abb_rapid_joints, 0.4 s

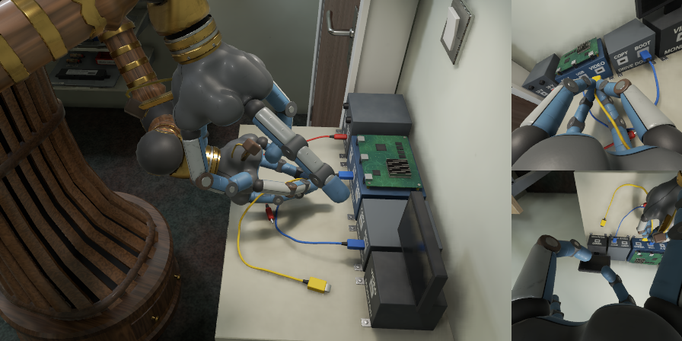R joints 57 99 -72 114 84 -91 -2, 707 -262 268, 42 -1 -91, 45 87 20, 33, tips 0 -26 163, 145 0 157, 0 26 163, -146 0 158. L joints -16 27 -37 103 -52 -93 163, 742 -70 78, 90 33 -29, 41 -86 29, 3, tips 0 10 179, 13 0 180, -1 -12 181, -8 0 179. Torso joints 215. Camera 832 -670 679, -22 69 -69, 95 31 0
T_ROB_R: MoveAbsJ [56.7,98.6,-71.8,114.4,83.9,-90.6,-2.4], vmax, fine, tool0;
T_ROB_R: g_MoveTo 32.5;
T_ROB_R: Set_thumb [0.0,-26.4,162.8];
T_ROB_R: Set_index [145.5,0.2,157.5];
T_ROB_R: Set_middle [0.1,25.8,163.0];
T_ROB_R: Set_ring [-145.7,-0.3,157.7];
T_ROB_L: MoveAbsJ [-16.1,27.4,-37.4,103.1,-52.1,-92.6,162.9], vmax, fine, tool0;
T_ROB_L: g_MoveTo 2.9;
T_ROB_L: Set_thumb [0.0,10.2,179.2];
T_ROB_L: Set_index [12.9,-0.5,179.5];
T_ROB_L: Set_middle [-1.3,-12.3,180.9];
T_ROB_L: Set_ring [-8.2,-0.1,179.2];
Set_torso [215.5];

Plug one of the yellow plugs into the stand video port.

T_ROB_R: MoveAbsJ [56.8,98.9,-72.2,114.6,83.9,-90.2,-2.3], vmax, fine, tool0;
T_ROB_R: g_MoveTo 32.7;
T_ROB_R: Set_thumb [0.0,-26.8,162.9];
T_ROB_R: Set_index [145.3,0.2,157.6];
T_ROB_R: Set_middle [0.0,25.9,162.9];
T_ROB_R: Set_ring [-145.1,-0.3,158.3];
T_ROB_L: MoveAbsJ [-16.0,27.6,-34.4,100.1,-49.3,-88.9,172.2], vmax, fine, tool0;
T_ROB_L: g_MoveTo 0.0;
T_ROB_L: Set_thumb [0.0,-1.1,172.9];
T_ROB_L: Set_index [-3.1,-0.2,170.1];
T_ROB_L: Set_middle [0.2,7.7,168.9];
T_ROB_L: Set_ring [7.7,-0.1,168.9];
Set_torso [217.2];
